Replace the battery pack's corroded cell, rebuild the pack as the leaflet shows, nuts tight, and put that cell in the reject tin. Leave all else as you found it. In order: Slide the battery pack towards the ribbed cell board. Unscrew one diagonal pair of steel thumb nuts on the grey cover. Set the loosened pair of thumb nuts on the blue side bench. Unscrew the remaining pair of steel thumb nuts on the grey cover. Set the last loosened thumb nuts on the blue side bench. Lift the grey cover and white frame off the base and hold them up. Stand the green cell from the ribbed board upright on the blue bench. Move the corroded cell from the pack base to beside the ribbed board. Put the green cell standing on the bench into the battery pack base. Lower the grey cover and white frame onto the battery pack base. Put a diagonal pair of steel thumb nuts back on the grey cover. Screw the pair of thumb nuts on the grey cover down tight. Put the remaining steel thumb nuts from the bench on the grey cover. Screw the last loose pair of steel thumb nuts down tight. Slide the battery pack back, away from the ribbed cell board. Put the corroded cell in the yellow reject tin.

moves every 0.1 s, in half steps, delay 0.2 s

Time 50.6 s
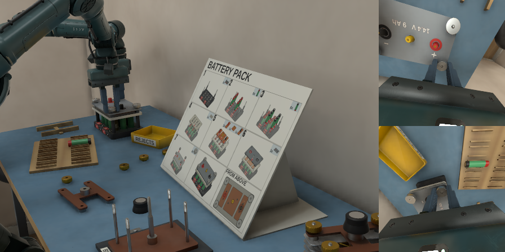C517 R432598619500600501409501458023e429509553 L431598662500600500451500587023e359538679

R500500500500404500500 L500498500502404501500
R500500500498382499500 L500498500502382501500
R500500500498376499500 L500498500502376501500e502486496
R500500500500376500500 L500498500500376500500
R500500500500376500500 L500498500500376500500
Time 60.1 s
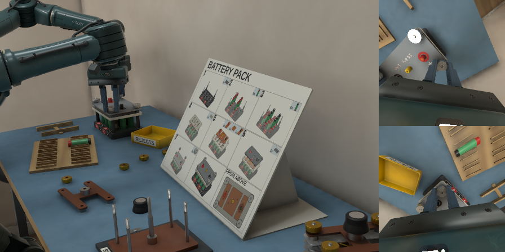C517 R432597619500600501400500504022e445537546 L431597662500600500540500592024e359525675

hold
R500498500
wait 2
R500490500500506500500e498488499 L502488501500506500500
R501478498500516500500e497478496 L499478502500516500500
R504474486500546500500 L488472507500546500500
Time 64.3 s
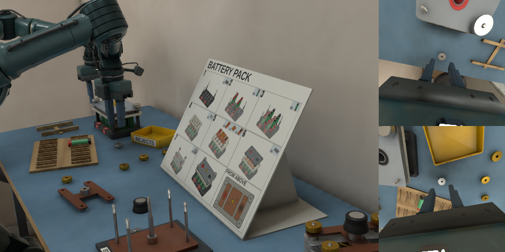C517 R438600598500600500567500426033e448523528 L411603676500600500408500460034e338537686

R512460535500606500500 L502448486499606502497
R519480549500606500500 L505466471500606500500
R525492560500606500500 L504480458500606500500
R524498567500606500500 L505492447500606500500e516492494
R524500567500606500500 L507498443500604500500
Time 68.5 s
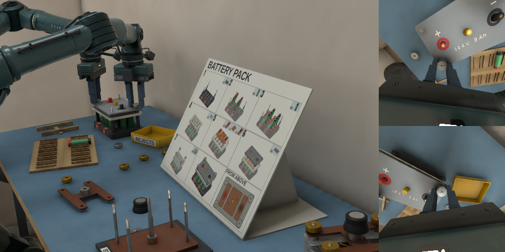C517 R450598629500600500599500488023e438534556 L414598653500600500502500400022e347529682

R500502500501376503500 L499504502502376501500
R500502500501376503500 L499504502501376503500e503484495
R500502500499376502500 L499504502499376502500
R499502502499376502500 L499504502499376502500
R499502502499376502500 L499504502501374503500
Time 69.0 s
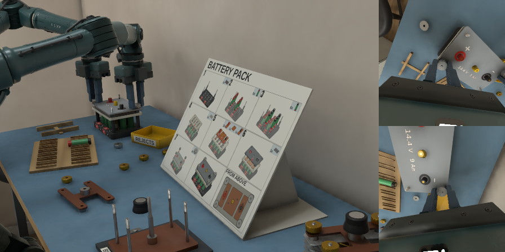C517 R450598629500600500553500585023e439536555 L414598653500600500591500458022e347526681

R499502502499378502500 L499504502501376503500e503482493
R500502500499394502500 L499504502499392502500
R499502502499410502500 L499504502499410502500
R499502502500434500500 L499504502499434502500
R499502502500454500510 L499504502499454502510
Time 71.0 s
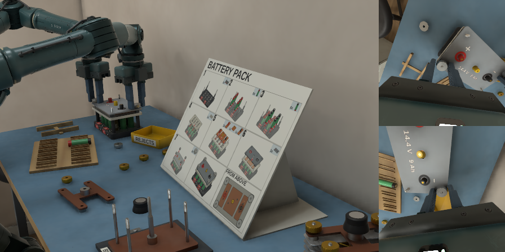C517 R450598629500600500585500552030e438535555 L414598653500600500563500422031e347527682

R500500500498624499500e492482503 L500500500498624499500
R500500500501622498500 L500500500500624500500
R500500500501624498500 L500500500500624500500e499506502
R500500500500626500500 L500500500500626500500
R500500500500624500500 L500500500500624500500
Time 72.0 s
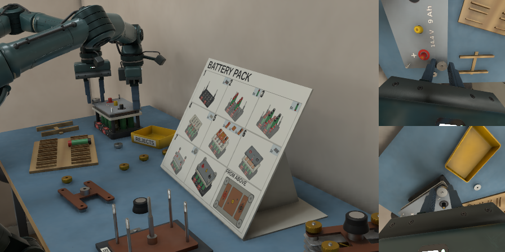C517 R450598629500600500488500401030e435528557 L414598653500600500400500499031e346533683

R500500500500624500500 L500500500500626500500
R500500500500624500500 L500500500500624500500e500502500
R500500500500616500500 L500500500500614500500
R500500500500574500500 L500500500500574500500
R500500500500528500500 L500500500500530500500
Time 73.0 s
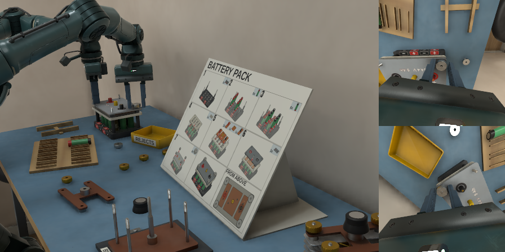C517 R450598629500600500401500489030e433524558 L414598653500600500476500597031e346535684

hold
hold
R500500500500492500500 L500498500500490500500
R500500500500450500500 L500498500500450500500
R500500500500404500500 L500498500500404500500
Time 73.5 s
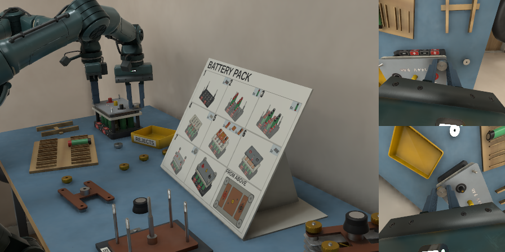C517 R450598629500600500401500487023e433524558 L414598653500600500474500596023e346535684

R500500500500380500500 L500498500500380500500e498490499
R500500500500376500500 L500500500500376500500
R499500502500376500500 L500500500500378500500
R499500502500376500500e506508496 L500500500500376500500e500488496
R497500501500376500500 L500500500500376500500
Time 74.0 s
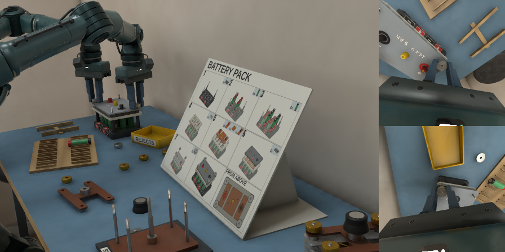C517 R450598629500600500457500410023e435528557 L414598653501600500405500531023e346534684

R498500499500376500500 L501500498500376500500
R498500499501376503500 L501500498500376500500
R498500499499376502500 L501500498500376500500e502488496
R498500499500376500500 L500500500500376500500
R498500499500376500500 L500500500500376500500
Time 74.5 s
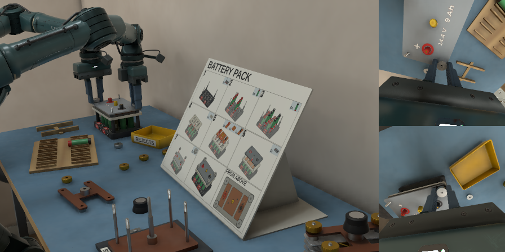C517 R450598629500600500563500422023e437531556 L414598653500600501431501427023e346531683

R498500499499376502500 L500500500500376500500e502490496
R498500499499376502500 L502500501500376500500
R498500499499376502500 L502500501500376500500
R498500499500376500500e503504499 L502500501500376500500e502488496
R498500499500376500500 L502500501500376500500
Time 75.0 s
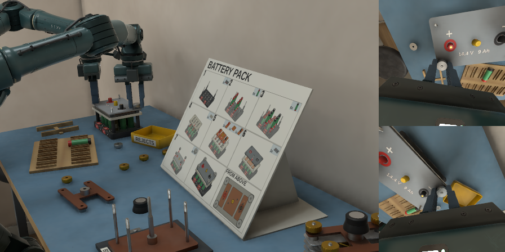C517 R450598629500600500598500522023e438535555 L414598653500600500535500406023e347529682

R498500499499376502500 L502500501500376500500
R500500500499376502500 L502500501500374500500e500484496
R500500500499376502500 L502500501500374500500
R500500500499376502500 L499500502500376500500
R500500500500378500500 L499500502500380500500
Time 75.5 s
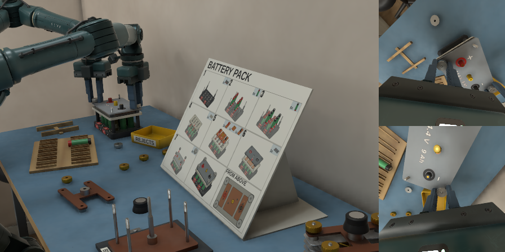C517 R449598629500600500523500597023e439536555 L414598653500600500600500491023e347525681

R500500500500392500500 L499500502500394500500
R500500500500412500500 L499500502500410500500
R500500500500434500500 L499500502500432500500e503488495
R500500500500454500510 L499500502500454500510
R500500500500476500508 L499500502500478500508
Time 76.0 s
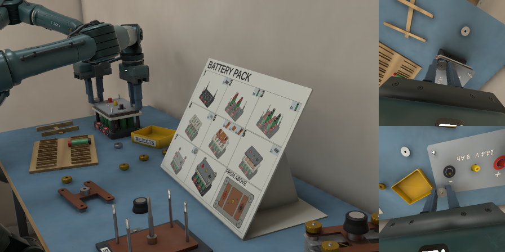C517 R450598629500600500439500579023e439538555 L414598653501600500570500571023e347523680

L500500500499492502500
hold
R500500500499508502500 L500500500500508500500
R500500500500550500500 L498500499501550498500
R499500502500596500500 L498500499500596500500
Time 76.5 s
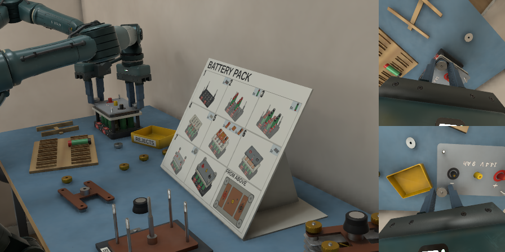C517 R450598629500600500432500574031e439539555 L414598653500600500564500577031e347522680

R500500500500618500500e497486501 L500500500500618500500
R500500500500624500500 L500502500500624500500
R500500500500624500500 L500500500500624500500e501510503
R500500500500622500500 L500500500500624500500
R500500500500626500500 L502500501500626500500
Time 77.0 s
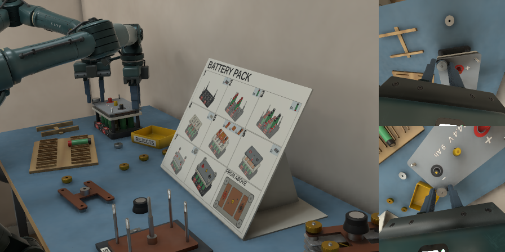C517 R449598629500600500524500597031e439536555 L414598653500600500599500490031e347526681

R500500500500624500500 L499500502500624500500e498510504
R500500500500624500500 L499500502500622500500
R500500500500624500500 L500500500501624498500
R500500500498624499500 L501500498498624499500e499506502
R500500500498624499500 L500500500500624500500
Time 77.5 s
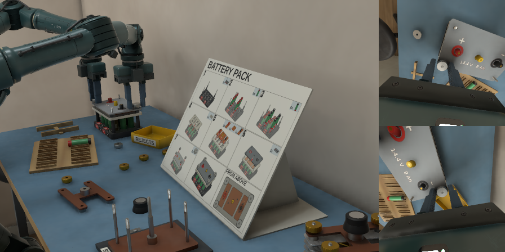C517 R449598629500600501595500531031e439535555 L414598653500600501544501410031e347528682

R500500500500624500500 L500500500500624500500
R500500500500624500500e493480501 L500500500500624500500
R500500500500622500500 L500500500500622500500
R500498500500624500500 L500500500500624500500
R500500500500626500500 L500502500500626500500e496506503
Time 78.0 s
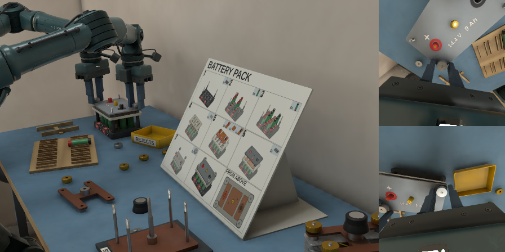C517 R449598629500600501562501421031e437530556 L414598653500600501431501428031e346531683

R500500500500624500500 L500500500500626500500
R500500500498624499500 L500500500500624500500
R500500500498624499500 L500500500500624500500e499506502
R500500500500626500500 L500500500500624500500
R500500500500624500500 L500500500500624500500
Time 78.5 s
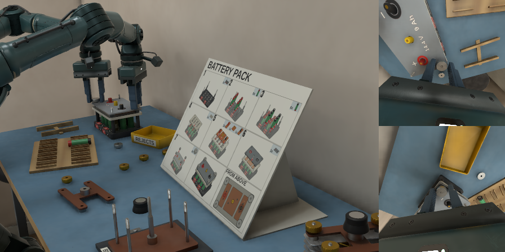C517 R449598629500600500456500410031e435527557 L414598653501600500405500532031e346533684

R500500500500624500500 L501500498500624500500
R502500501500616500500 L500500500500616500500e500502500
R501498498500574500500 L500500500500574500500
R500500500500528500500 L500500500500528500500
hold
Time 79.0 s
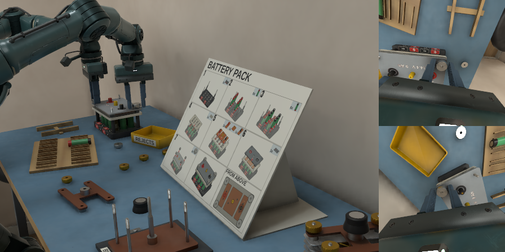C517 R450598629500600500401500487031e433524558 L414598653501600500473500596031e346535684

hold
R500500500500498500469 L500500500500500500469
hold
hold
hold
hold
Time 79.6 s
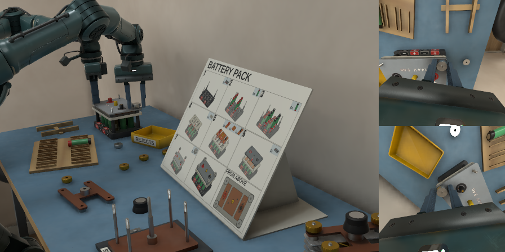C517 R450598629500600500401500488031e433524558 L414598653501600500475500597024e346535684

hold
hold
hold
R500500500500492500500 L500500500500492500500
R500500500500452500500 L500500500500450500500
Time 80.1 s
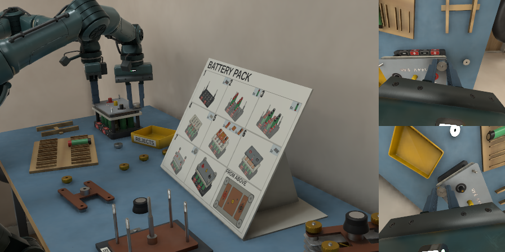C517 R449598629500600500401500488022e433524558 L414598653501600500475500597024e346535684

R500500500500406500500 L500500500500404500500
R500500500500380500500 L500500500499380502500
R500500500500378500500 L500500500499378502500e501490498
R500500500500376500500 L500500500499378502500
R500500500500374500500 L500500500500376500500
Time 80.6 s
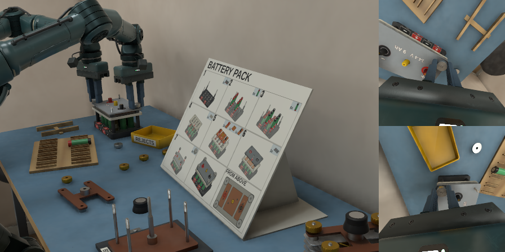C517 R449598629500600500437501422022e435527557 L414598653501600500414501551024e346534684

R500500500500376500500 L500500500500374500500e502488496
R500500500500376500500 L500500500500374500500
R500500500500374500500 L500500500500376500500
R500500500500374500500e504506497 L500500500497374501500
R500500500500378500500 L500500500497376501500
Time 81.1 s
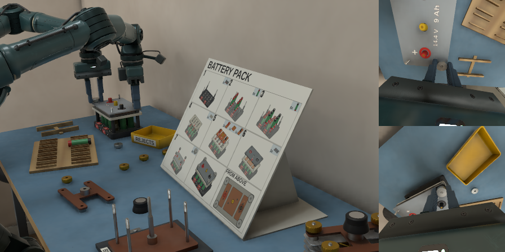C517 R450598629500600501544500410022e437531556 L414598653501600500417501444024e346532683

R500500500500376500500 L500500500500374500500e502488496
R500500500500376500500 L500500500499376502500
R500500500500374500500 L500500500499376502500
R500500500500376500500 L500500500499376502500e502488496
R500500500500376500500 L500500500498376499500
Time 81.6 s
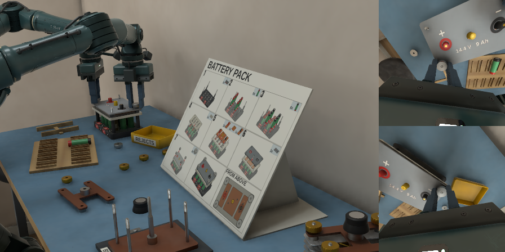C517 R450598629500600501600500500022e438533555 L414598653501600500513500401024e346530683

R500500500500376500500 L500500500498376499500
R500500500500376500500 L500500500498376499500e500484496
R500500500500376500500 L500500500498376499500
R500500500500376500500 L500500500498376499500
R500500500500376500500 L500500500498376499500
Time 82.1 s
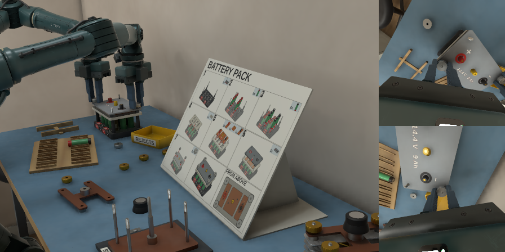C517 R450598629500600500543500590022e439536555 L414598653501600500595500469024e347526681

R498502499500380500500 L500500500498378499500
R498502499500394500500 L500500500500394500500e503486495
R498502499500410500500 L500502500500412500500
R498502499500432500500 L500502500500434500500
R498502499500454500510 L500502500500454500510
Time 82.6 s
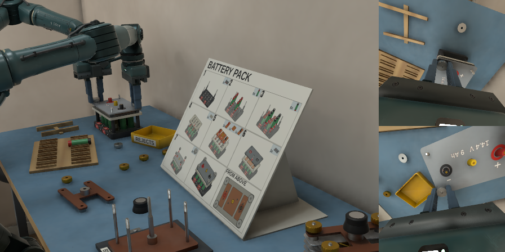C517 R450598629500600500448500585022e439538554 L414598653501600500578499563024e347523680

R498502499500476500509 L500502500500476500507
hold
hold
R499498502500508500500 L500498500500508500500
R500500500500550500500 L500498500500550500500
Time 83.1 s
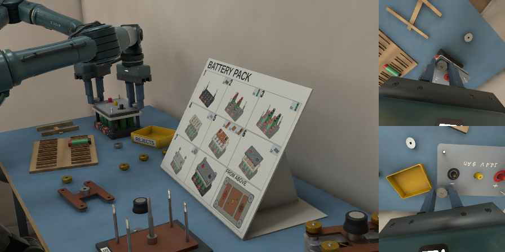C517 R449598628500600500431500572031e440539554 L414598653501600500562499578031e347523680

R500500500500596500500e497488501 L500500500500594500500
R502500501500618500500 L500502500500618500500e498510504
R499498502500622500500 L500500500500622500500
R500500500500624500500 L500498500500624500500
R500500500500624500500 L500500500500624500500
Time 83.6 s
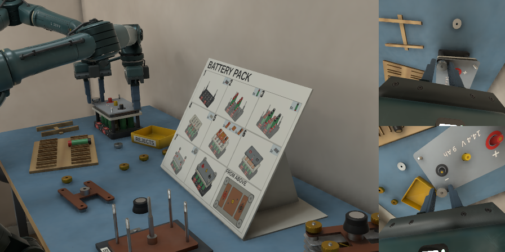C517 R449598629500600500503500600031e439537555 L414598653500600500599500511031e347525681

R500500500500624500500 L499502502500624500500e498510504
R500500500500624500500 L502500501501624498500
R500500500500624500500 L500500500501624498500
R502500501501624498500 L500500500500624500500
R500500500501626498500 L500500500500626500500e498510504
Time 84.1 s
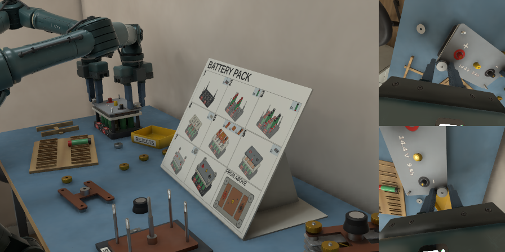C517 R449598629500600500591500542031e439535555 L414598653501600500554500416031e346528682

R500500500500626500500 L500500500500626500500
R500500500500624500500e494484504 L500500500501624498500e500504500
R500500500500622500500 L500500500501624498500
R500500500500624500500 L500500500500624500500
R500500500500624500500 L500500500500624500500
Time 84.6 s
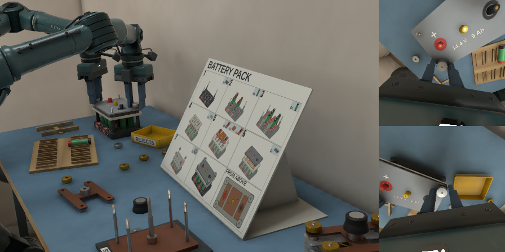C517 R450598629501600500577500437031e437531556 L414598653501600500448501415031e346531683

R500500500500626500500 L500500500500624500500e499506502
R500498500500624500500 L500500500500624500500
R501500498500624500500 L500500500500624500500
R500500500500622500500e490482507 L500502500500622500500e499506502
R500500500500622500500 L500500500501624498500
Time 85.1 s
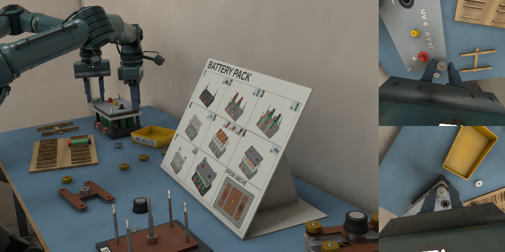C517 R450598629500600500476500403031e436529556 L414598653500600500400500510031e346533684

R500500500500624500500 L501500498501626498500
R500500500500624500500 L500500500500624500500
R500500500500618500500 L500500500500616500500e500502500
R500500500500576500500 L500500500500574500500
L500500500500528500500
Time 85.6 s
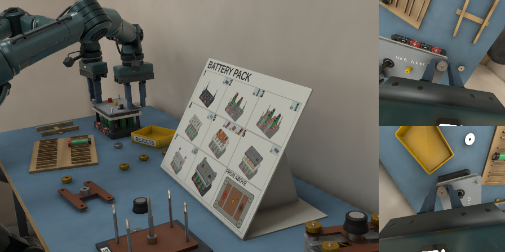C517 R450598629500600500403500477031e433525558 L414598653500600499463501593031e346535684

hold
R500500500
hold
R500498500500500500500 L500498500
R498498499500500500469 L500496500500500500469
hold
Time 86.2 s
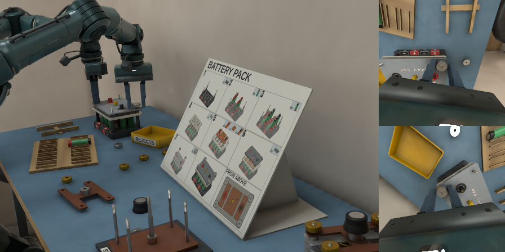C517 R450598629500600500401500489031e433524558 L414598653500600499475501597031e346535684

hold
hold
R500500500500492500500 L500500500500492500500
R500500500500450500500 L500500500500450500500
R499500502500406500500 L500500500500406500500
